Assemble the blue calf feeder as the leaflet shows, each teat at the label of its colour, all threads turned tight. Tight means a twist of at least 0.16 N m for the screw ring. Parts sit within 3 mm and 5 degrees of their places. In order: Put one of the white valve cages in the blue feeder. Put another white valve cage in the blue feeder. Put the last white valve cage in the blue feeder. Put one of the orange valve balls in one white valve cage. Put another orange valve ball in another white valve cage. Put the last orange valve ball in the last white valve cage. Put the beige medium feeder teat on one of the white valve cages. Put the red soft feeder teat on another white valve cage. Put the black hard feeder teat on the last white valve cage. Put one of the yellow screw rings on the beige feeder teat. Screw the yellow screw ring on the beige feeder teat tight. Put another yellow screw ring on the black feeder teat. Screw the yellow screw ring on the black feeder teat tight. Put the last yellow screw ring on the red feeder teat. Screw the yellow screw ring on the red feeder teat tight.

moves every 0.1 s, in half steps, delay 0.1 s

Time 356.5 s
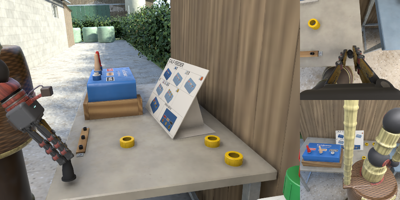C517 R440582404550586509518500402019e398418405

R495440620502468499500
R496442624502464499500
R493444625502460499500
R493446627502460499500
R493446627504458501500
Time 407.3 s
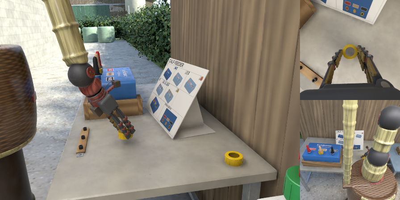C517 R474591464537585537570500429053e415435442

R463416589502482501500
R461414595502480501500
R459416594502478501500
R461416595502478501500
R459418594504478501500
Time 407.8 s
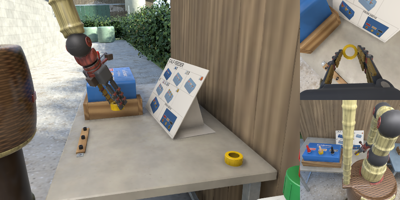C517 R465570488532585541580499441053e405416454

R461418595504478501500
R461418595502478501500
R461416595502478501500
R459416594501480502500
R459416594503480503500
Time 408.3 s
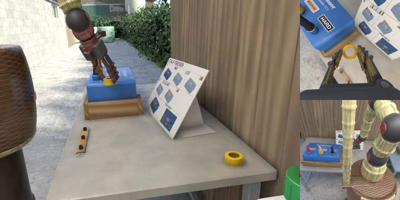C517 R455549513524585547590499456053e396398463

R461418595502480501500
R462418593502480501500
R460416592501482502500
R460418592501482502500
R461420595502482501500
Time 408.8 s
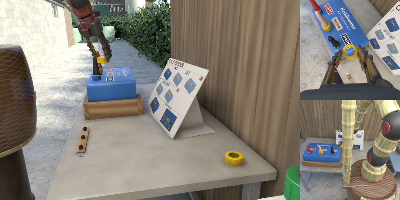C517 R445528538516585550596499470053e389382471

R460424597502482501500
R458434598501484502500
R463468587501486502500
R471506569502490501500
R482526538504494501500
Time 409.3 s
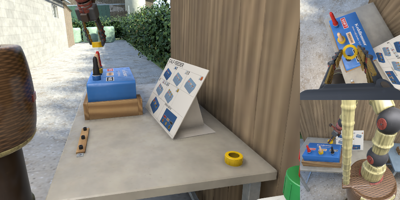C517 R436515562509586551599500484053e386372480

R493526515
R498514499
hold
hold
hold
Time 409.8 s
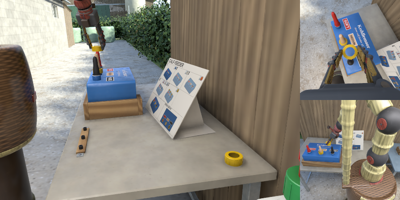C517 R434520566508585553599500485053e387376484

hold
hold
R499496496
R498496493
hold
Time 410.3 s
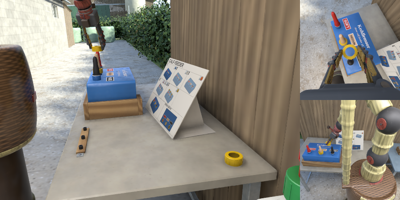C517 R435520566507585552599500485053e387376484

hold
hold
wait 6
R497496495
hold
hold
